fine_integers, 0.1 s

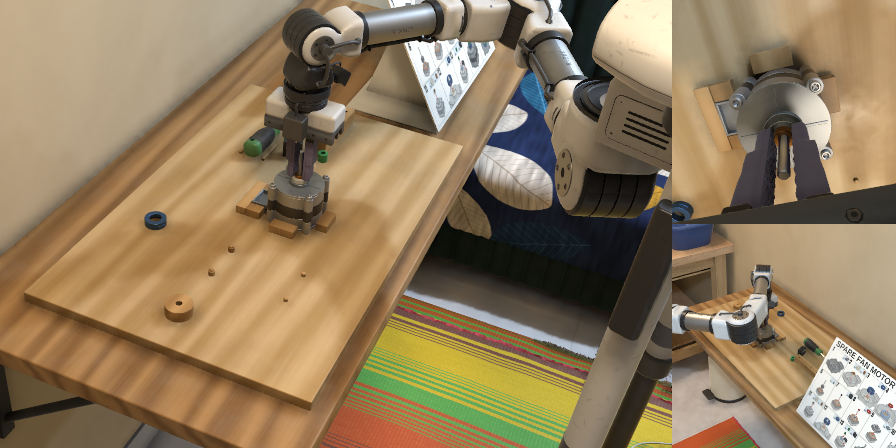R 672 69 110, 0 -1 -100, -96 -26 0, 14. Base. Camera -33 1008 898, 44 -66 -60, -79 -61 9
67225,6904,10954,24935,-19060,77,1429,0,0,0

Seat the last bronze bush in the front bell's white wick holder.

67227,6901,10959,24933,-19061,73,2929,8,4,0
